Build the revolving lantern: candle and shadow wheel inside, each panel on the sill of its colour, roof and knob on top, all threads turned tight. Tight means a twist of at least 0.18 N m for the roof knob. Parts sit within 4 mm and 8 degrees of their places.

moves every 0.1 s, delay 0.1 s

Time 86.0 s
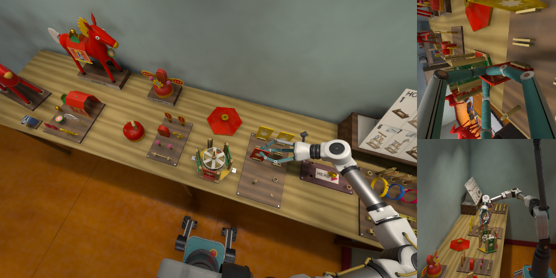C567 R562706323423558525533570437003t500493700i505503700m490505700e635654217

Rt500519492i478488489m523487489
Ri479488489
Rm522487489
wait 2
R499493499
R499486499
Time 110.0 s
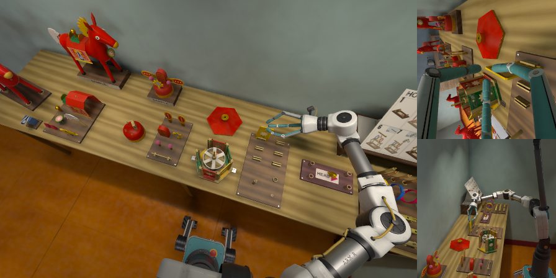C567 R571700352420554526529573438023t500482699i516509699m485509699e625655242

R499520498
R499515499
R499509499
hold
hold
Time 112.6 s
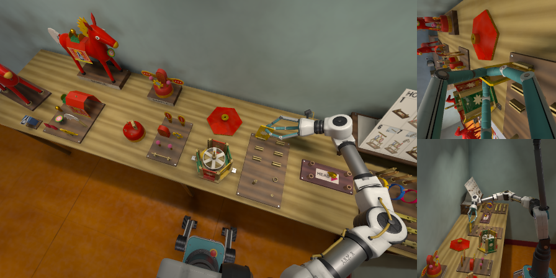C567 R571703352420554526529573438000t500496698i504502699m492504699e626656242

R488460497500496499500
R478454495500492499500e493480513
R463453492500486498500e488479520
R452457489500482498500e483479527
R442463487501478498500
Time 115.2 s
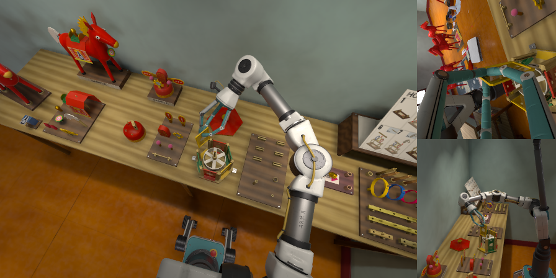C567 R493670329442563448574567499000t500496698i504502699m492504699e574636286

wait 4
R498500498501499498500
R497501498503498498500
R496502497503497497500
R496503497503497498500
R496505497
R497507497
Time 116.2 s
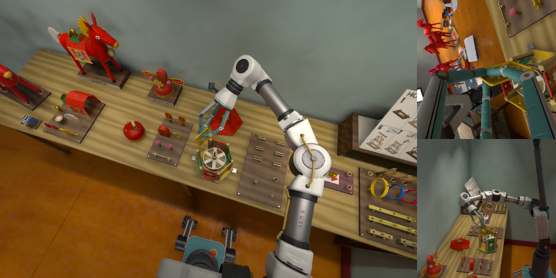C567 R492671329445566449575566503000t500496698i504502699m492504699e573635286

R497508497
R497508497
R497509498
R498510498499500501500
R501512501498500503500
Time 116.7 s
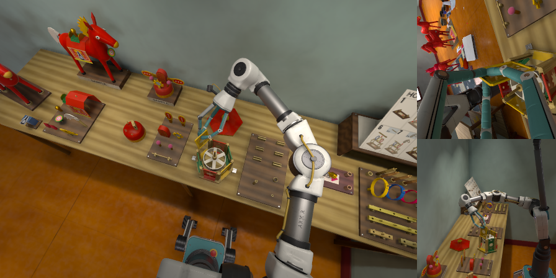C567 R492675328445566449576565504000t500496698i504502699m492504699e574637286

R504515503496500505500
R506517505495500506500
R506519506495501505500
R504526504496500504500e495521504
R502534501
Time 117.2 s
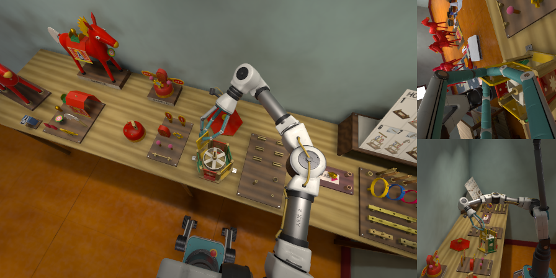C567 R493681330441560445571570500000t500496698i504502699m492504699e573645287

R500541499
R499544499
R499543499
R499539499
R499532499
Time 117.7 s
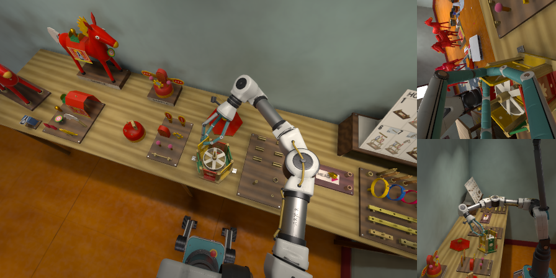C567 R494696330440558444570571499000t500496698i504502699m492504699e573653287

R499524499
R498517499
R499513498
R499508498
hold
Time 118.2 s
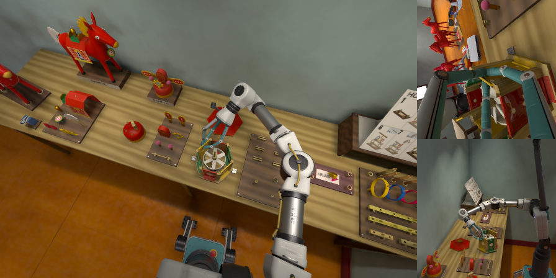C567 R494705330440558444570571499000t500496698i504503699m492504699e573657287

hold
Rt500515494i480488490
Rt500508496i487492493m515492494
Rt500496499i501501498m503500498
Rt500488501i510506501m494505501
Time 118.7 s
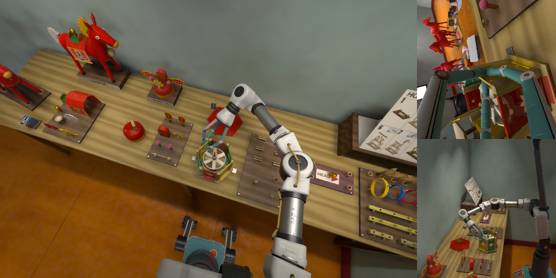C567 R494706330440558444570571499000t500495698i504502699m491503699e573657287

Rt500489501i511508501m493506501
Rt500491502i511508502m493506502
Rt500497501i504503501m497502501
hold
R499497499
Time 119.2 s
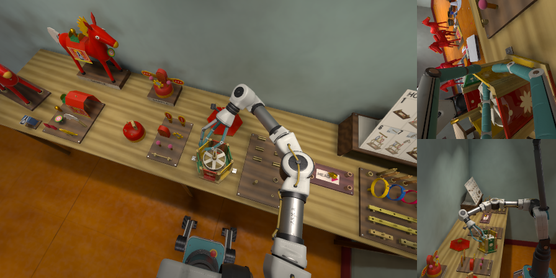C567 R494706329441558444570571499024t500482700i516510700m484509700e573657287

R499492499
R499484500
R498474503502500498500
R497468508504500497500t500498500i502501500m498501500
R496469518507500494500t500492500i507504500m493504500
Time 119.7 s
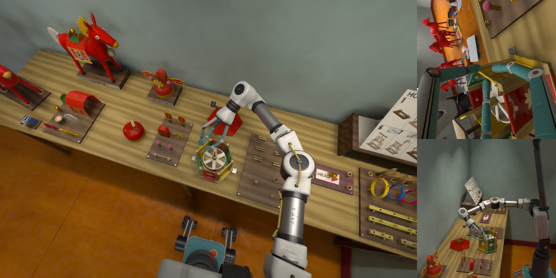C567 R494701330441559445571571500024t500482700i516509700m484509700e573655287

R495475528510501492500t500487500i511506500m489506500
R494486539514501488500t500488500i511506500m489506500
R493496547517501486500
R494503550520500485500
R498508549521500484500
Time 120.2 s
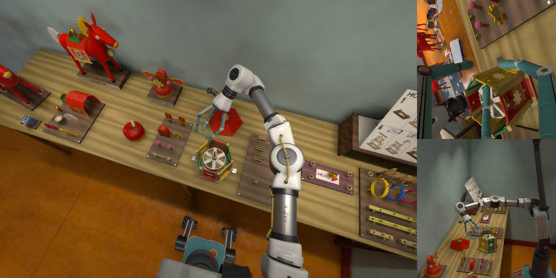C567 R493696347451576458581558511054t500467700i529517700m471517700e556646291

R505509546521500484500
R512510542521501483500
R520511537521501483500
R527512532521501483500
R536513528521500484500e531474493
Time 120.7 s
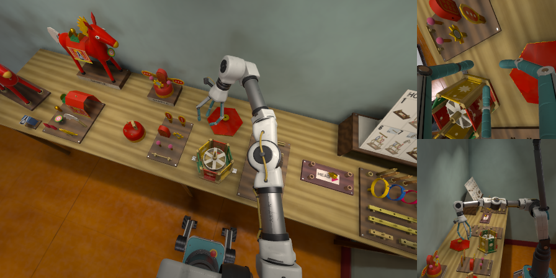C567 R500702365470594482591534524054t500467700i529517700m471517700e546641291

R542514524521500484500e539473492
R546517520521500485500e543474491
R545520517519501486500e539480490
R538524514516501488500
R529526511513501490500
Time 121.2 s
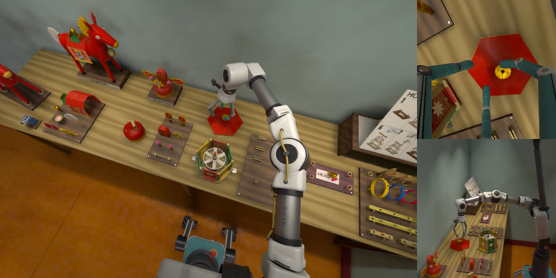C567 R518710376490599508596508529054t500467700i529517700m471517700e561631288

R518524506
R510519503505500496500
R504512501
hold
hold
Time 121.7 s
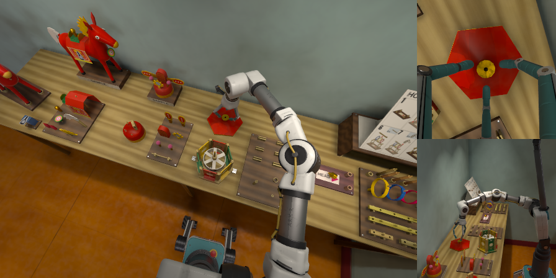C567 R523717378496599515596500529054t500467700i529517700m471517700e565631287

hold
hold
R499504499
R499510499
R499518499
R499521499
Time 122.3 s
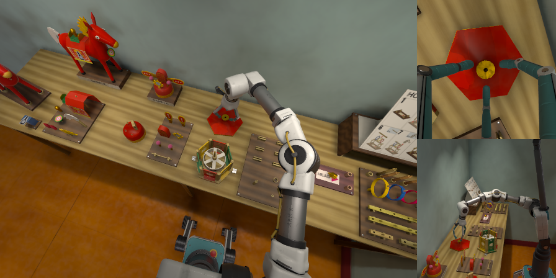C567 R523719379496599515596500529054t500467700i529517700m471517700e565633288

R499519499
R499515499
R499509499
R499504499
hold
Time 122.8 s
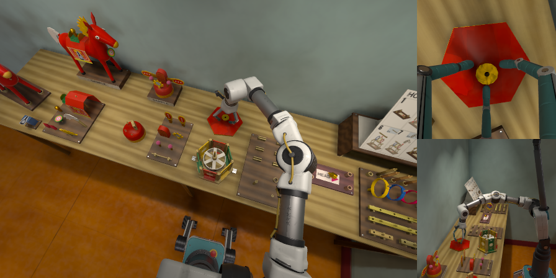C567 R523726378496599515596500529054t500467700i529517700m471517700e565636288

Rt500503500i497498500m503498500
Rt500506500i495497500m505497500
Ri495497500m505497500
Rt500506500i495497500m505497500
Rt500506500i495497500m505497500
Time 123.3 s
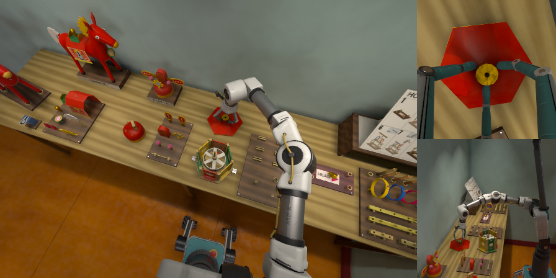C567 R523726379496599515596500529043t500472700i524514700m476514700e565636288

Rt500506500i495497500m505497500
Rt500502499i497498499m503499499
Rt500509497i488493496m512493496
Rt500517494i478487491m522488491
Rt500522493i473484489m528484489
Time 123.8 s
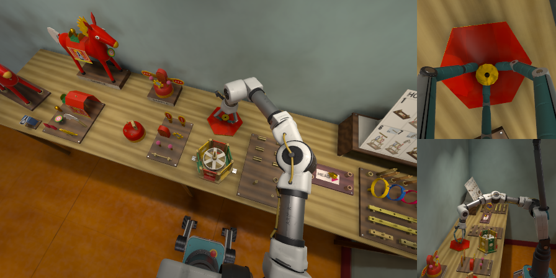C567 R523726378496599515596500529035t500477699i521512700m479512699e565636288

hold
Rt500520494m526484490
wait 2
R499492499
R499484499
R499471498500499500500
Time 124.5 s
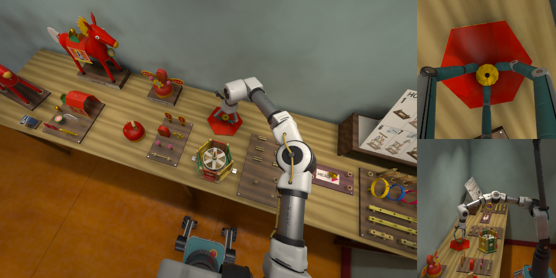C567 R523725378496599515596500529034t500478699i521512699m479512699e565635288

R498459496
R497447492500497500500
R496438487500496500500i473485490
R495434480500493500500
R493434474499491500500e509464485
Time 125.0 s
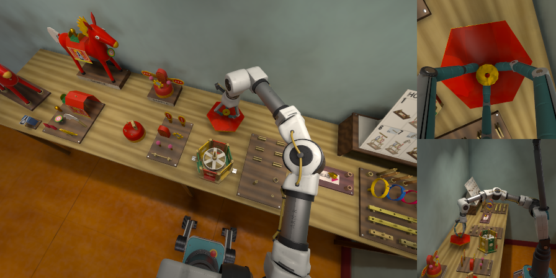C567 R522705375495599515595500533034t500478699i521512699m479512699e567625285

R491438466499487499500e512463482
R489442459499485499500e515464481
R487449452499482499500e519467478
R486455447499480499500e521470477
R485461443498478499500e522475477
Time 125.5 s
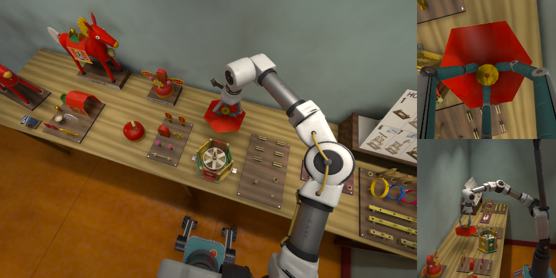C567 R518684360493599513586499551034t500478699i520512699m479512699e574609276

R484466439498477499500e521477477
R483472437498476499500
R483477436498476499500
R483481435498476499500
R484487437498476499500e519492483
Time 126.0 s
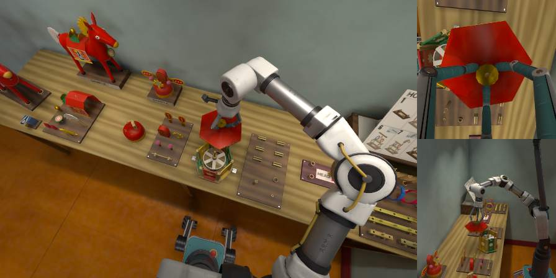C567 R512673336491599509565499576034t500478699i520512699m479512699e583601267

R485497442498477499500e518496486
R486506449498480499500e514500491
R489516460499485500500e512505496
R492523472499489500500
R495523483
